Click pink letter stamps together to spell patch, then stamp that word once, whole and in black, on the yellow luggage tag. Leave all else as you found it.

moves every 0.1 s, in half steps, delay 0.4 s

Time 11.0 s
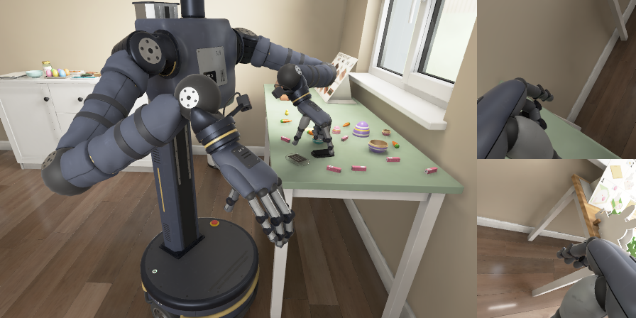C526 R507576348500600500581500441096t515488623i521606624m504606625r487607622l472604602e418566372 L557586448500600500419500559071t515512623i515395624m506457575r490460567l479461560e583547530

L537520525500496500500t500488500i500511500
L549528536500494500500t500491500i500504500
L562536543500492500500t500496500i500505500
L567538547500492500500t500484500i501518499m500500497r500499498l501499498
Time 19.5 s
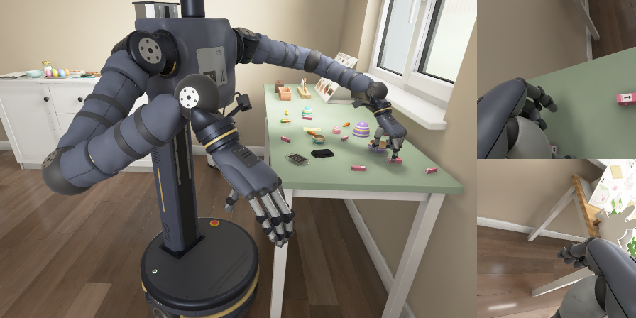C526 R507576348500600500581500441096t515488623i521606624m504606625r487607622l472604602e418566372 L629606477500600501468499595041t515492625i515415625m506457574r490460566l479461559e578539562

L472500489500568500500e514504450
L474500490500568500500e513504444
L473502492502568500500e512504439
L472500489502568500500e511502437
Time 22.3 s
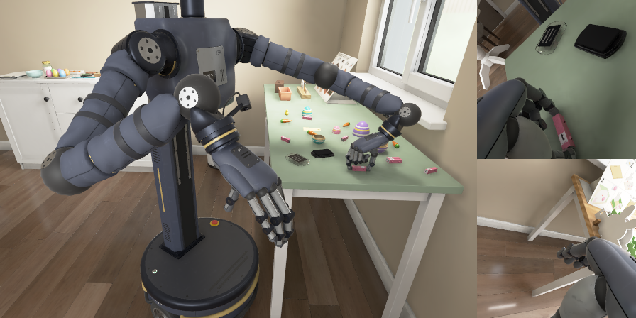C526 R507576348500600500581500441096t515488623i521606624m504606625r487607622l472604602e418566372 L605614467500600500599500487029t515485624i515424625m506457574r490460566l478460559e582546518

L519464505500484500500m500500497r500500497l500500498
L527470506500464500500m500500497r500500497l501499498
L527482508500446500500t501485498m500500497r500500497l501499498
L523490507500436500500
L519494507500432500500i501514497m500500497r500499497l500500498e505500559
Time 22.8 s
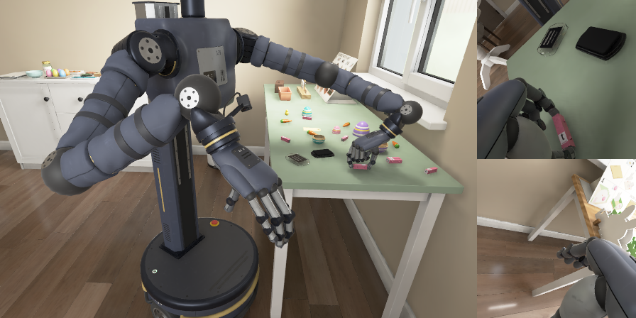C526 R507576348500600500581500441096t515488623i521606624m504606625r487607622l472604602e418566372 L606611467500600500599500487027t515483624i515425625m506457570r490460563l479460556e583545519

L521494505500430500500e502498562
L521496505500430500500e499498564
L523496506498430500500m500499498r499499499l500499499
L525498506498430500500
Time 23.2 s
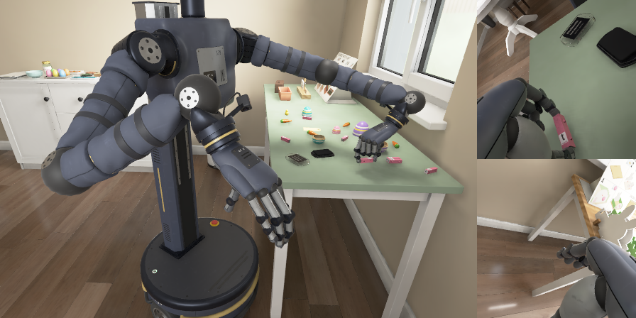C526 R507576348500600500581500441096t515488623i521606624m504606625r487607622l472604602e418566372 L611607469500600500597500523027t515483624i516425625m506456567r490460559l479459554e584544526

L527498506498430500500
L527500508500430500500m500499499r500499499l500499499
L529498509500430500500
L529498507500430500500
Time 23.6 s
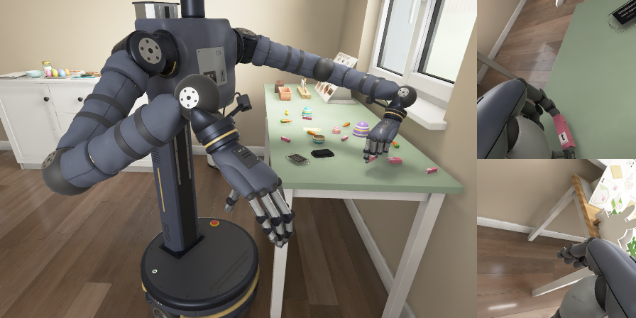C526 R507576348500600500581500441096t515488623i521606624m504606625r487607622l472604602e418566372 L615606470500600501577500564027t515483624i516425625m506456565r490459557l479460552e583544539

L529500507499430498500e492482543
L527502506500430498500e493478537
L527498506500430500500e496480528
L527498506498432500500e497482520
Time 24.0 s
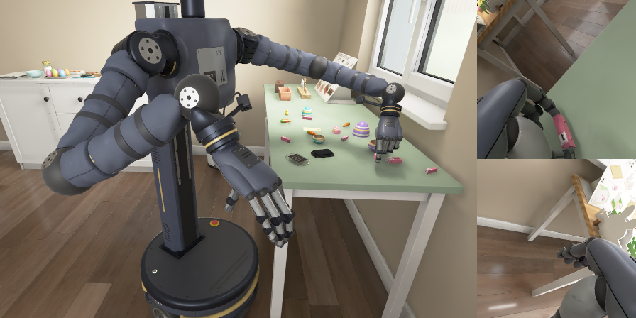C526 R507576348500600500581500441096t515488623i521606624m504606625r487607622l472604602e418566372 L622606472500600500529500596028t515483624i516425625m506455563r490458556l478458551e581544551

L527500506498432500500
L525500506500430500500
L525500506500430500500
L524502504500430500500
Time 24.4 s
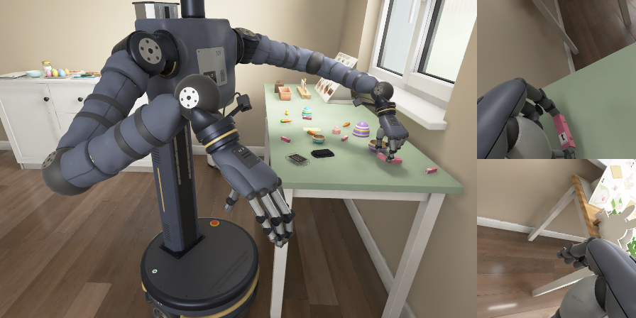C526 R507576348500600500581500441096t515488623i521606624m504606625r487607622l472604602e418566372 L628606473500600501477499597028t515483624i516425625m506455563r490458556l478458551e579540559

L522504503500428500500
L521504505500428498500
L519506505502430499500
L518506504502434500500
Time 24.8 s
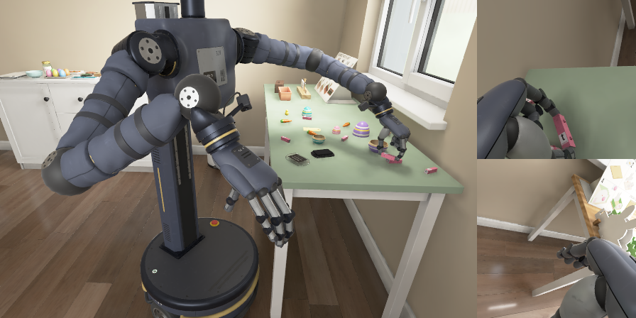C526 R507576348500600500581500441096t515488623i521606624m504606625r487607622l472604602e418566372 L634606475500600500432500574028t515483624i516425625m506455563r490458556l478458551e579538560

L516508504500440500500
L519516505500460500500
L523524506502482500500e504506474
L519530507
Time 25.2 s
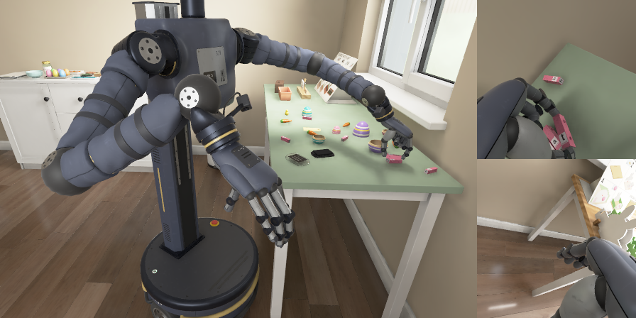C526 R507576348500600500581500441096t515488623i521606624m504606625r487607622l472604602e418566372 L638607475500600500405500530028t515483624i516425625m506455563r490458556l478458551e581541555

L510528502
L501518502
L500506500
hold
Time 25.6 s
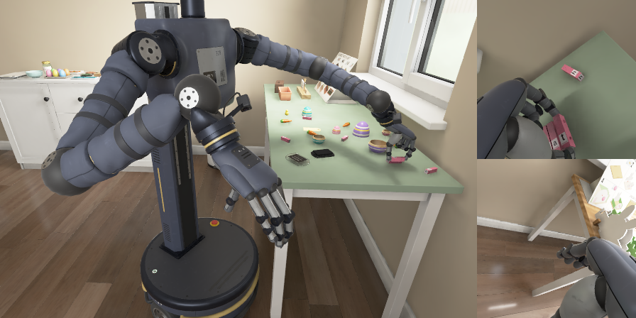C526 R507576348500600500581500441096t515488623i521606624m504606625r487607622l472604602e418566372 L643610476500600500400500501028t515483624i516425625m506455563r490458556l478458551e582544548

hold
L501500506
L502502511
L502502511
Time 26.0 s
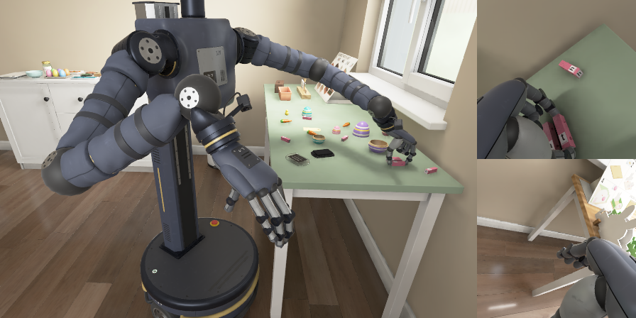C526 R507576348500600500581500441096t515488623i521606624m504606625r487607622l472604602e418566372 L644614477500600500400500500028t515483624i516425625m506455563r490458556l478458551e582545546

L501500506
hold
L500500502t501489498i501510498r500499500
L499500504t500496500i500504500
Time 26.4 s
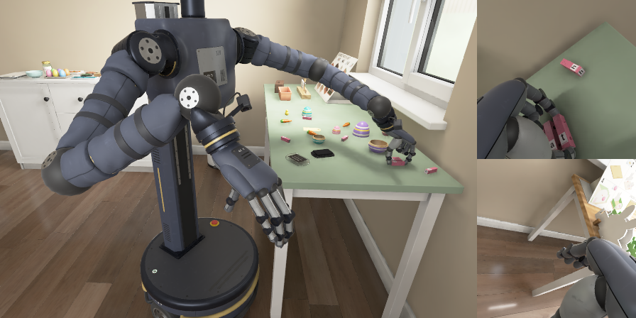C526 R507576348500600500581500441096t515488623i521606624m504606625r487607622l472604602e418566372 L644614478500600501400500500028t515483624i516426625m506455563r490458556l478458551e581545547

L499500504t500501500i500499500r500501500
Lt500502500i500498500r500501500
Lt500503500i500497500
Lt500504500i500496500
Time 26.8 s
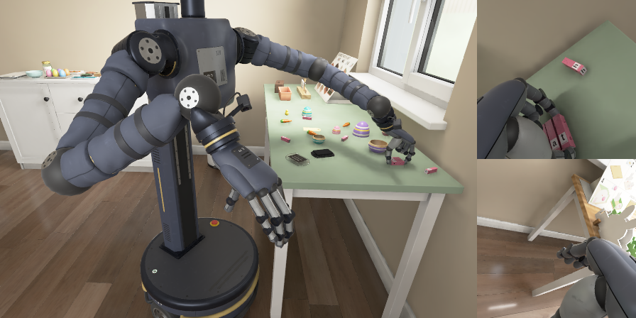C526 R507576348500600500581500441096t515488623i521606624m504606625r487607622l472604602e418566372 L644614479500600501400500500028t515483624i515425625m506455563r490458556l478458551e581545548

Lt500506500i500492500m500501505r500501502l500502503
Lt500502500i500494500m500502507r500501506l500501503
L500498500t500505500i500493500m500502507r500501505l501502506
L500496500t500503500i500497500m500500506l500501504
Lm500500505r500500502l500500503
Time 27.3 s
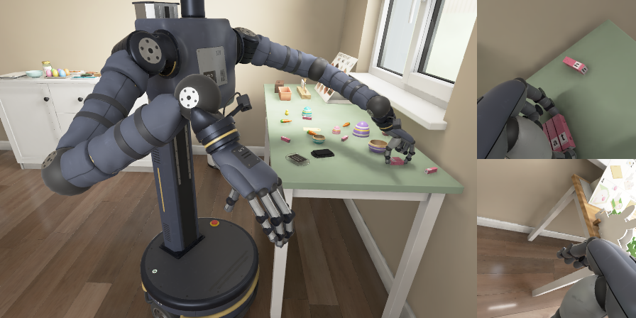C526 R507576348500600500581500441096t515488623i521606624m504606625r487607622l472604602e418566372 L644614479500600500400500500033t515487624i515422625m506455563r490458556l478458551e581545548

Lr500500502l500500502
hold
Lm500500501r500500502
L500496502t500497500i500503500r500500503l501501502
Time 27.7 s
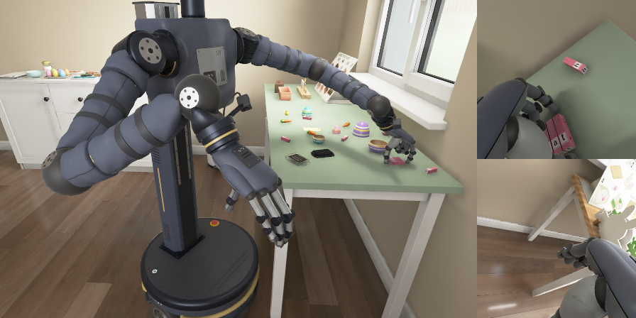C526 R507576348500600500581500441096t515488623i521606624m504606625r487607622l472604602e418566372 L644614479500600501400500500041t515492624i515414625m506457570r490460561l479460556e581545548

L500484502t500496500i500504500
L500468502500502500500t500498500i500502500
L500468502500520500500t500497500i500504500
L500476502500542500500t500491500i500509500m500500498r500500498l500500498
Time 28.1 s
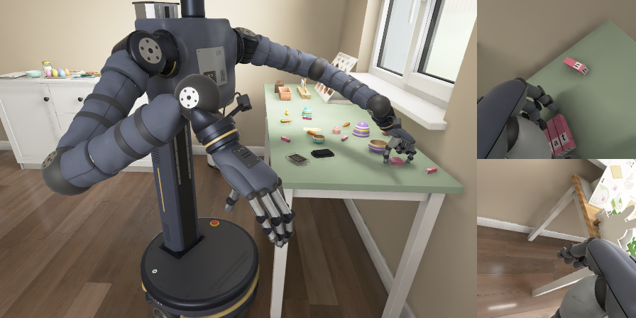C526 R507576348500600500581500441096t515488623i521606624m504606625r487607622l472604602e418566372 L644614479500600500400500500042t515493624i515414625m506457574r490460563l478460558e581545548

L499486504500558500500t500499500i500502500m500499500r499500500l500500499
L499490504500566500500i500498500m500500501l500500501
L499496504500570502500m500500501r500500501l500500501e496480528
L499498504498570501500
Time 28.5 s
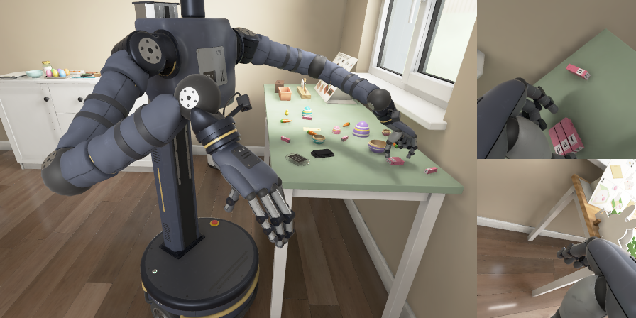C526 R507576348500600500581500441096t515488623i521606624m504606625r487607622l472604602e418566372 L644609480500600501400500506038t515490624i515417625m506457574r490460566l479461560e581543551

L501498502498568500500
L501498504498566500500
L501500504500566500500
L499502504500566500500
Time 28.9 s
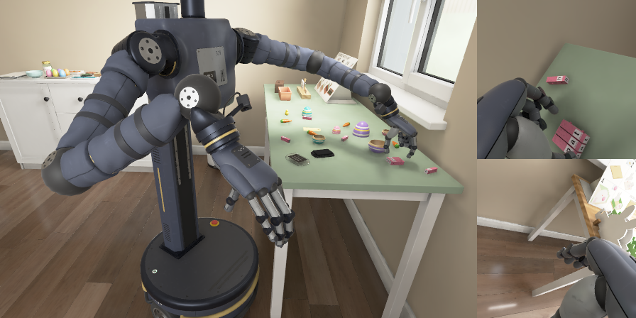C526 R507576348500600500581500441096t515488623i521606624m504606625r487607622l472604602e418566372 L644607480500600501418499557036t515488624i515418625m506456574r490460566l479461560e580539558

L498502501500566502500
L498500501498566500500
L500500502498554500500
L500500502500536500500
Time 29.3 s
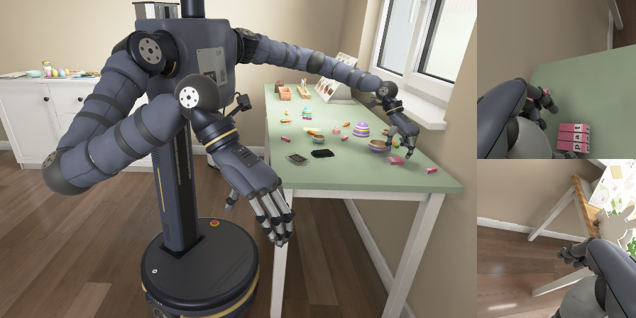C526 R507576348500600500581500441096t515488623i521606624m504606625r487607622l472604602e418566372 L644606481500600501454499589036t515489624i515418625m506456574r490460566l479461560e580539558

L500498500500520500500
hold
L500500500
hold
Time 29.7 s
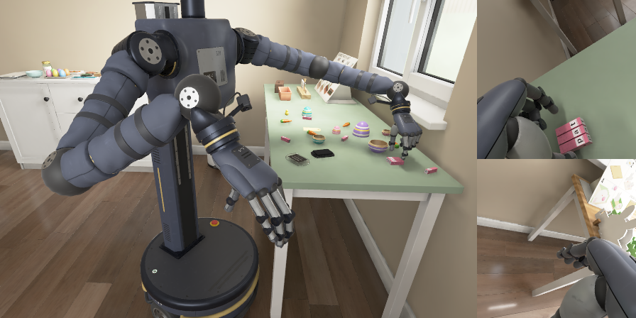C526 R507576348500600500581500441096t515488623i521606624m504606625r487607622l472604602e418566372 L644607482500600499494501600036t515489624i515418625m506456574r490460566l479461560e581543550

hold
hold
hold
L500500502
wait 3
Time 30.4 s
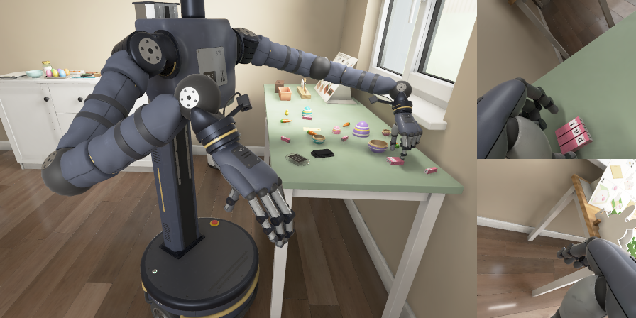C526 R507576348500600500581500441096t515488623i521606624m504606625r487607622l472604602e418566372 L644607482500600500500500600036t515489624i515418625m506456574r490460566l479461560e582544547

L500504500t500497500i500501500
L500510500t500493500i500506500m500500499r500500499l500500499
L500518500500498500500t500498500i500502500m500500501r500500501l501500500
L502522500t500495500i500504500m500500499r499500500
L500524500t500502500i500498500m500500501r500500501l500500501
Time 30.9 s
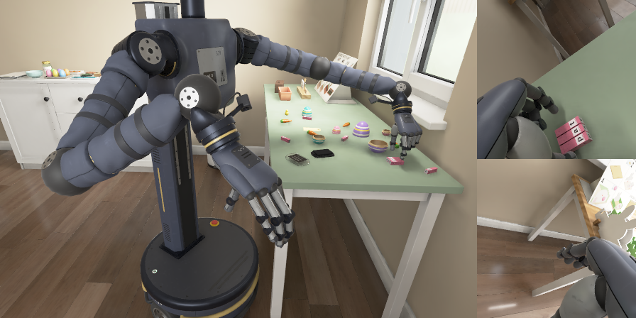C526 R507576348500600500581500441096t515488623i521606624m504606625r487607622l472604602e418566372 L644607482500600500500500600036t515489624i515418625m506456574r490460566l479461560e582544547

L500524500t500497500i500504500
L500518500t500496500i500505500
L500510500
Lt500496500i500505500
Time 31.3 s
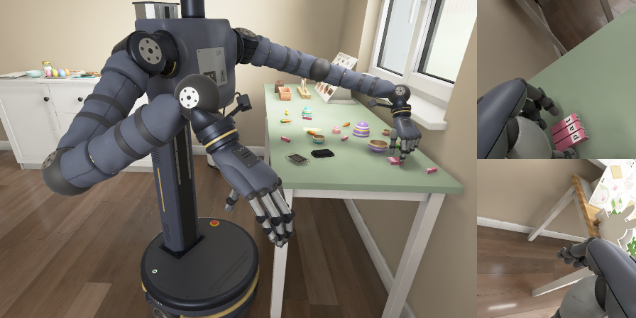C526 R507576348500600500581500441096t515488623i521606624m504606625r487607622l472604602e418566372 L644611482500600500499500600029t515484624i515422625m506456574r490460566l479461560e582545546

Lt500496500i500505500
Lt500496500i500505500
Lt500496500i500505500
Lt500496499i500505499m500500499r500500499l500500499
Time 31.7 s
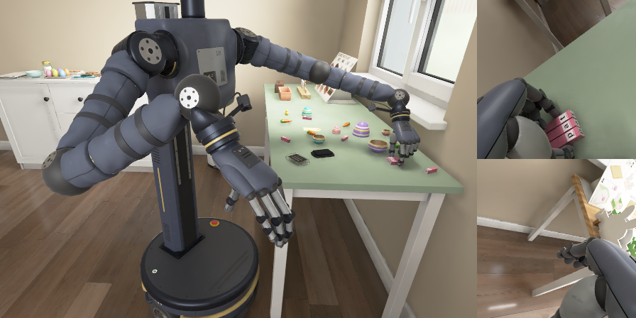C526 R507576348500600500581500441096t515488623i521606624m504606625r487607622l472604602e418566372 L644614482500600500499500600024t515480624i515426626m506457575r490460566l478461560e581547545

Lt501487497i501514496m500500497r500500497l501500498
Lt502476493i503524492l501500497
Lt503469490i505529489m500500497r500500497
Lm500500497r500500497l501500497
Lt503469490i503530489m500500497r500500497
Li498529488m500500497r500500497l501500498
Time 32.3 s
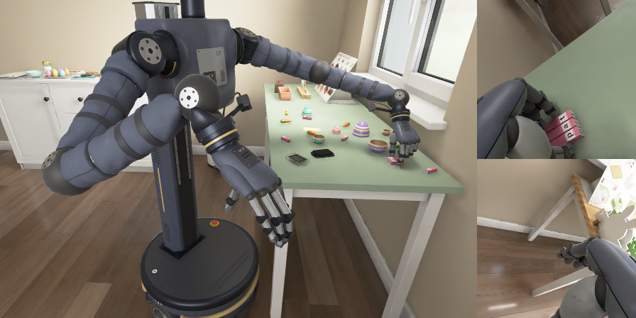C526 R507576348500600500581500441096t515488623i521606624m504606625r487607622l472604602e418566372 L644614482500600500499500600019t515478624i515430625m506456574r490460565l478461559e581547545

Lt507471490m500500497r500500497l500500498
Lt506475492i504525491
L500498500t501489498i502511498m500500501r500499500l500500499
L500496500t497500500i501499500r500500502l500500501
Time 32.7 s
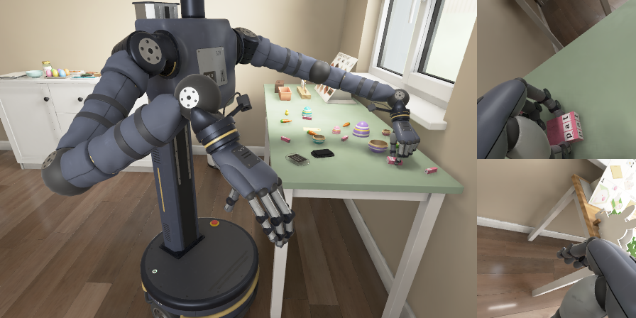C526 R507576348500600500581500441096t515488623i521606624m504606625r487607622l472604602e418566372 L644614482500600500499500600015t512475624i521432625m506456570r490460562l479461556e581547545

Lt497502500i501498500
Lt498503500i501497500
Lt499503500i500497500
Lt500508500i499492500m500500502r500500502l500500502
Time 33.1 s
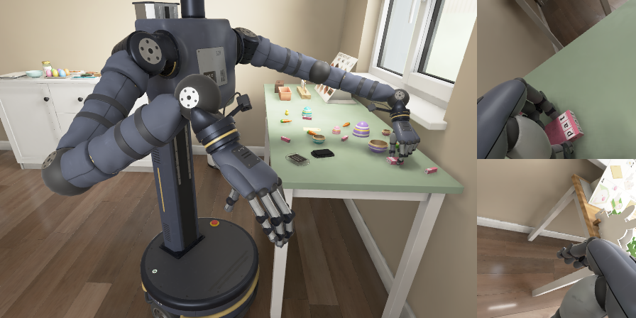C526 R507576348500600500581500441096t515488623i521606624m504606625r487607622l472604602e418566372 L644614482500600500499500600016t516476624i515432625m506456567r491460559l479461554e581547545

Lt501506500i499493500m500500504l500500503
Lm500500504
L500498500t502501500i500499500m500500503r500500502
L500488500t501507500i500493500m500500502l500500502
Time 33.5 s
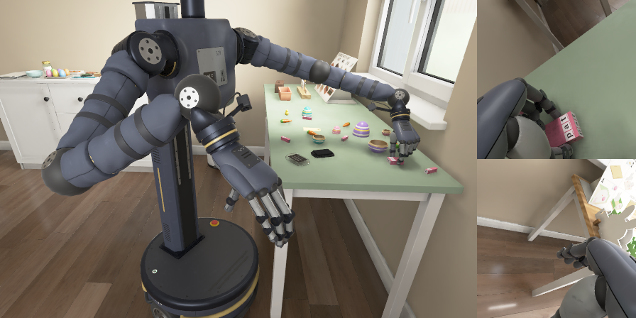C526 R507576348500600500581500441096t515488623i521606624m504606625r487607622l472604602e418566372 L644614482500600500499500600021t513479624i516429625m506456569r491460561l479461555e581547545

L500470502t501507500r499500502e503480513
L500446502e506468520
L498424500r500500502
L498414500
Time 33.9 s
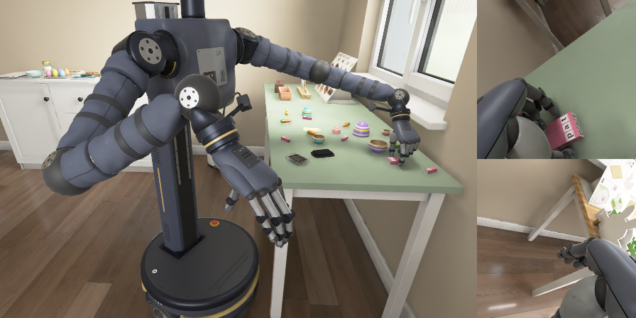C526 R507576348500600500581500441096t515488623i521606624m504606625r487607622l472604602e418566372 L644613482500600500499500600030t514485624i515422625m506456573r491460563l479461558e581547545

L500410498
L500408500
L499408504
L494414517502498500500
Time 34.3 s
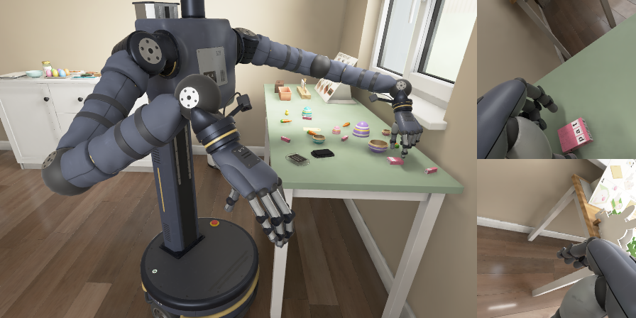C526 R507576348500600500581500441096t515488623i521606624m504606625r487607622l472604602e418566372 L644603482500600500499500600040t515491624i515415625m506457574r490460565l478461559e582542549

L486422534502494500500e492460543
L475440562500486502500
L465464588500476502500
L459484603500472500500
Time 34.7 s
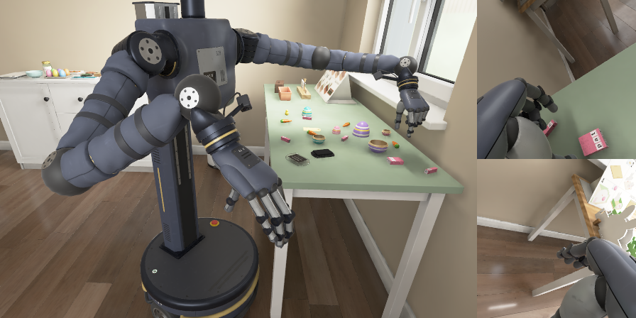C526 R507576348500600500581500441096t515488623i521606624m504606625r487607622l472604602e418566372 L644583482500600500499500600040t515492624i515415625m506457574r491460566l478461559e583534552

L459494605500474500500
L459498603500474502500
L459500603500474502500
L459500605500474500500
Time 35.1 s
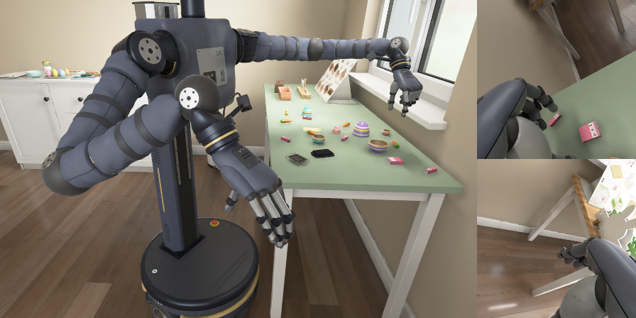C526 R507576348500600500581500441096t515488623i521606624m504606625r487607622l472604602e418566372 L639570495500600500489500599040t515492624i515415625m506457574r491460566l478461559e577528567

L458500607500474500500
L459500605500476502500
L457500605500476502500e411468553
L459500605500474500500e411472545
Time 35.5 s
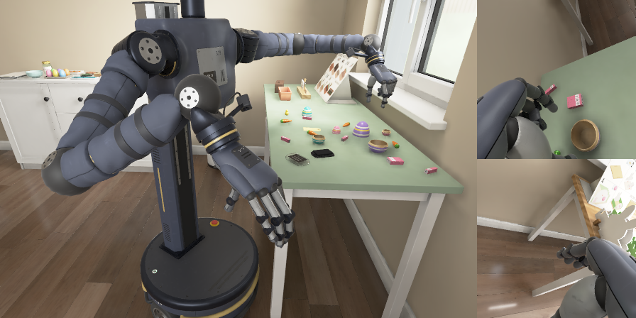C526 R507576348500600500581500441096t515488623i521606624m504606625r487607622l472604602e418566372 L631570514500600500471500596040t515492624i515415625m506457574r491460566l478461559e562523589

L459500605500474500500
L459500605500474500500
L459500605500474500500
L459500605500474502500
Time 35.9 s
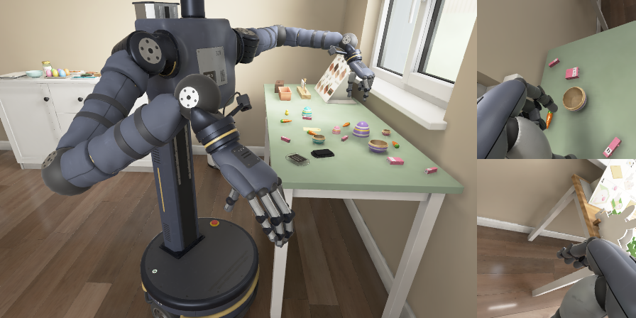C526 R507576348500600500581500441096t515488623i521606624m504606625r487607622l472604602e418566372 L620570540500600500452500587040t515492624i515415625m506457574r491460566l478461559e543515602

L459500605501476502500
L459500605502474500500
L458500607500474500500
L458500607500474500500
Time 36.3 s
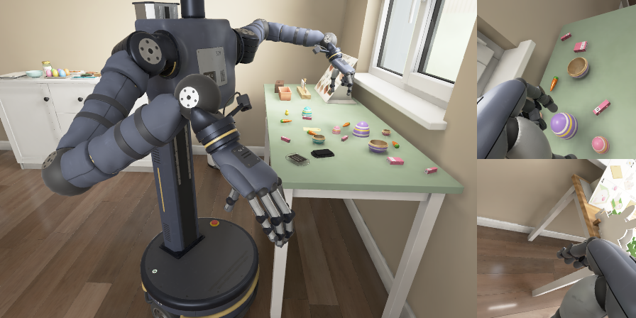C526 R507576348500600500581500441096t515488623i521606624m504606625r487607622l472604602e418566372 L612570560501600500437501578040t515492624i515415625m506457574r491460566l478461559e524510609

L459504603500474500500
L462520592500476500500
L470542575502480500500
L479562553501486502500
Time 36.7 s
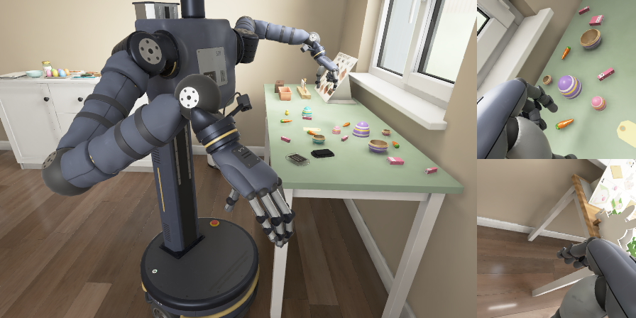C526 R507576348500600500581500441096t515488623i521606624m504606625r487607622l472604602e418566372 L602570586500600500422500562040t515492624i515415625m506457574r491460566l478461559e507508611

L489574528
L497578512
L499580504
L500580500
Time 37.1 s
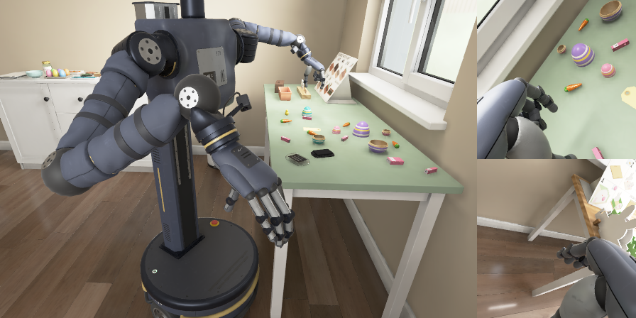C526 R507576348500600500581500441096t515488623i521606624m504606625r487607622l472604602e418566372 L594574605501600500412501547040t515492624i515415625m506457574r491460566l478461559e497510611

L500580500
L500566500
L500548500
L498526500
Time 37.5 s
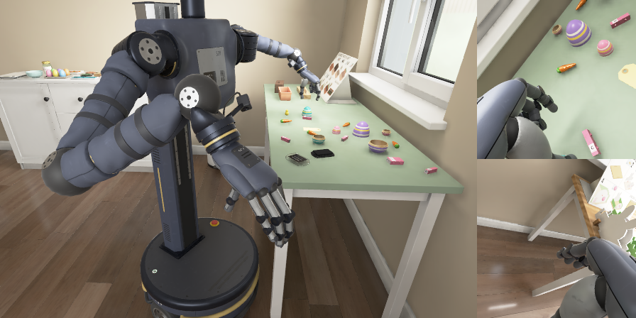C526 R507576348500600500581500441096t515488623i521606624m504606625r487607622l472604602e418566372 L592591609499600500411500545040t515492624i515415625m506457574r491460566l478461559e498517612

hold
hold
hold
hold
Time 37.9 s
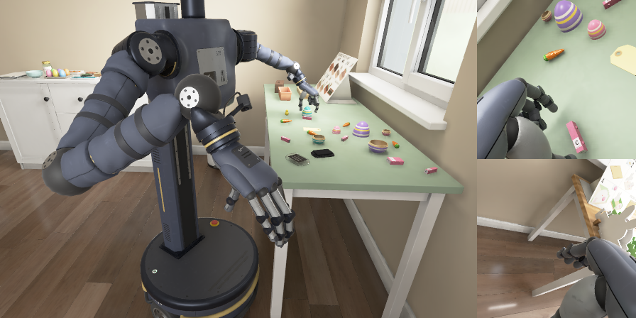C526 R507576348500600500581500441096t515488623i521606624m504606625r487607622l472604602e418566372 L592604609499600500411500545040t515492624i515415625m506457574r491460566l478461559e501524612

hold
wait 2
L500500498
hold
hold
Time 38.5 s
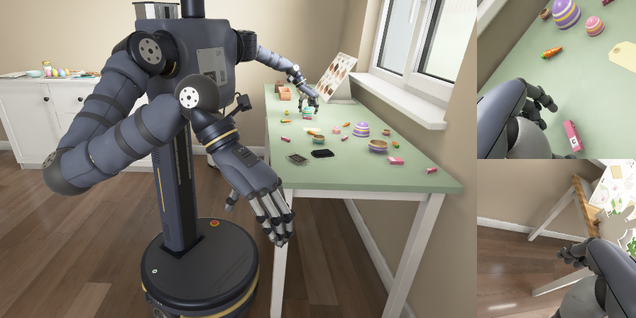C526 R507576348500600500581500441096t515488623i521606624m504606625r487607622l472604602e418566372 L592606609500600500411500545040t515492624i515415625m506457574r491460566l478461559e501525612

L498508500t500498500i500502500
L499518498t500495500i500505500r500500499
L500528498t500499500i500501500
L500530500t500495500i500505500m500500499
L500524500t500498500m500500501
L498516500t500490500i500505500m500500501r500500501
